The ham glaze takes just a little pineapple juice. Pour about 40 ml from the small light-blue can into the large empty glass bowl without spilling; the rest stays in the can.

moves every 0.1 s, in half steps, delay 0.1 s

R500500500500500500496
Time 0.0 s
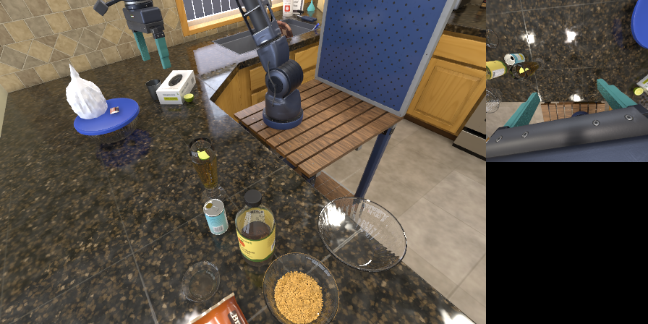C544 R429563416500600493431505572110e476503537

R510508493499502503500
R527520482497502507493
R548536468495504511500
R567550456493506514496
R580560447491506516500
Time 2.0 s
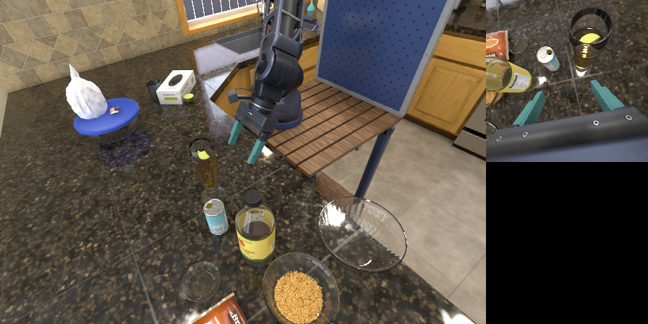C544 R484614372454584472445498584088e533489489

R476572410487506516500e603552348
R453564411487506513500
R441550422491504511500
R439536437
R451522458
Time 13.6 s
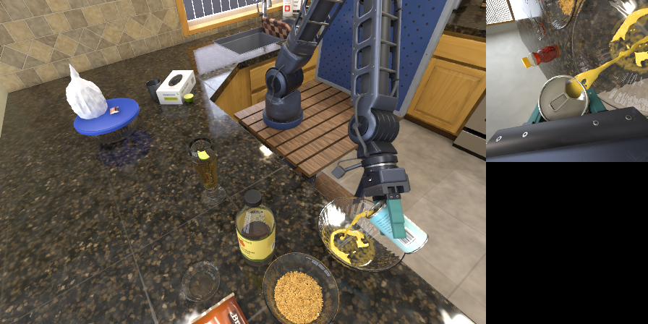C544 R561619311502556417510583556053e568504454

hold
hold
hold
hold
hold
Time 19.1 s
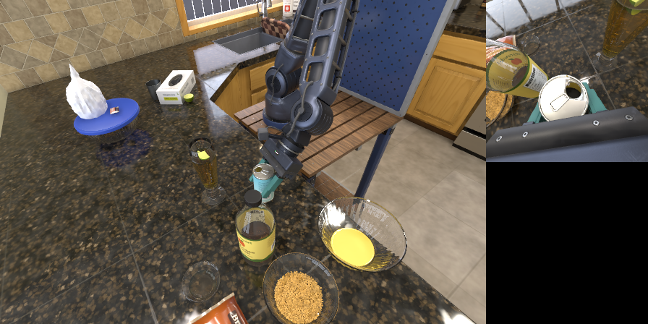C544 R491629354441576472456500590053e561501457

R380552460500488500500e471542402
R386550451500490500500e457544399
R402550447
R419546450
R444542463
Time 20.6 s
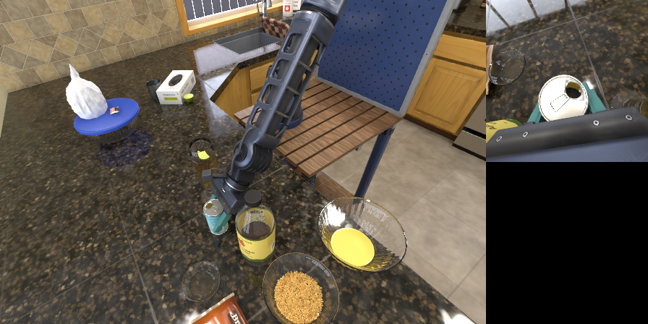C544 R459648342444576467449500586053e551515428

hold
hold
hold
hold
R506490506
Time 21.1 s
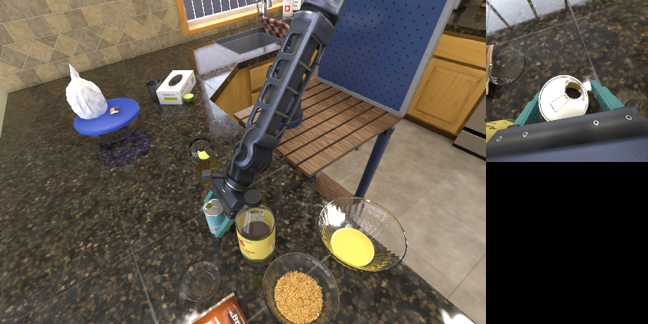C544 R459648342444576467449500586087e551515428

R518472512
R536448522
R553426530
R562410536
R569402538
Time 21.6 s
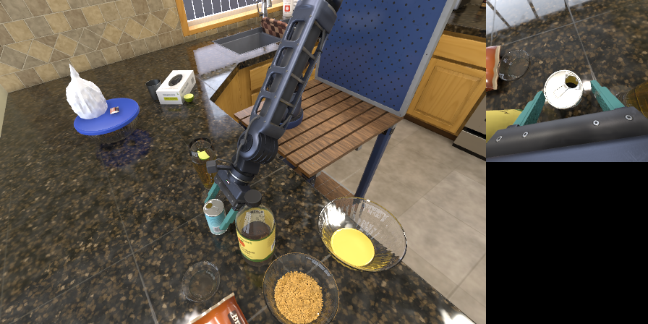C544 R464641345444576467449500586087e552509436

R568398541e490438626
R567396540e483442629
R562404536500500500522
R552416531
R536438522
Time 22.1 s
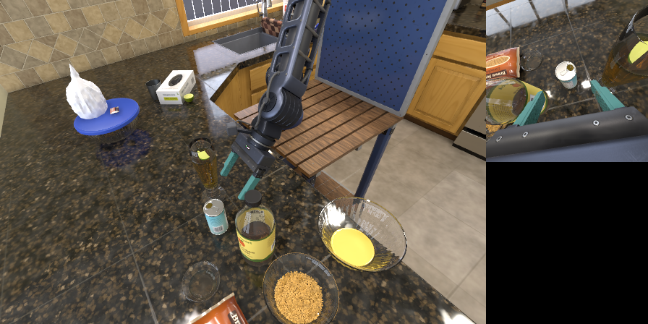C544 R478620353444576467449500586087e549496463

R519466511
R508486504
hold
hold
hold
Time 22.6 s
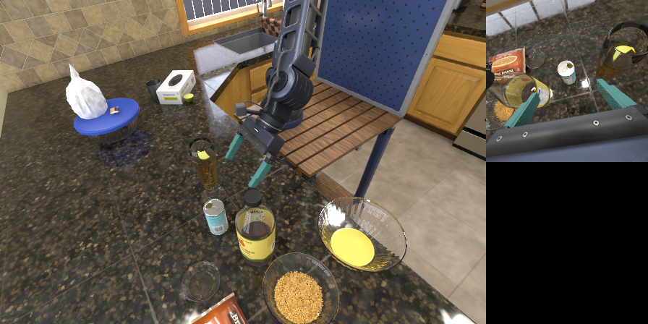C544 R483612356444576467449500586109e545493472

hold
hold
hold
hold
hold
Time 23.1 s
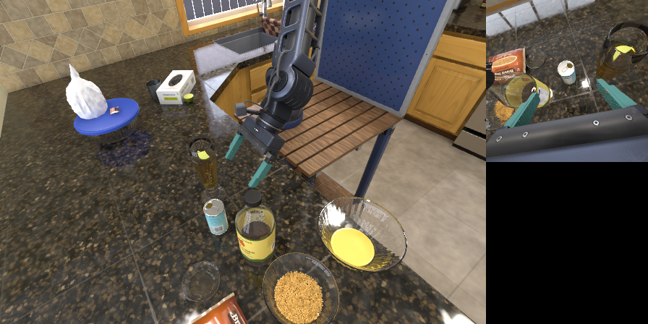C544 R483612356444576467449500586109e545493472

hold
hold
hold
hold
hold
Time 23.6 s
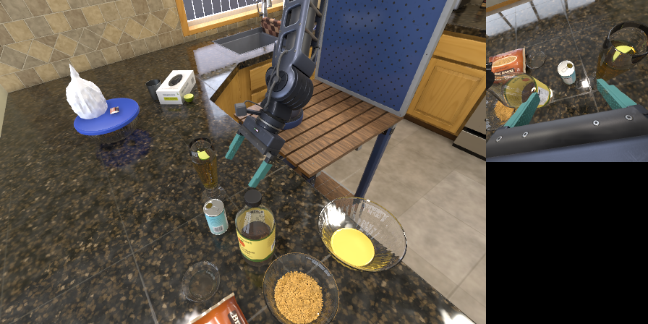C544 R483612356444576467449500586109e545493472

hold
hold
hold
hold
hold
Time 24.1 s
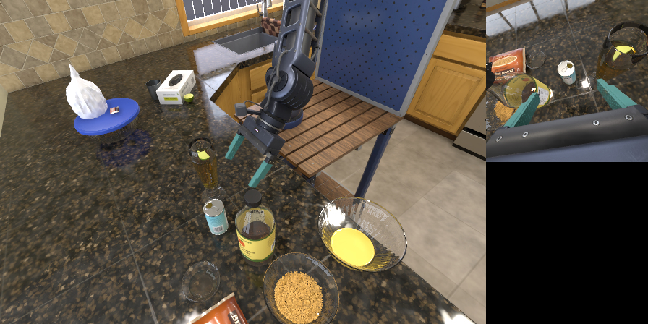C544 R483612356444576467449500586109e545493472

done
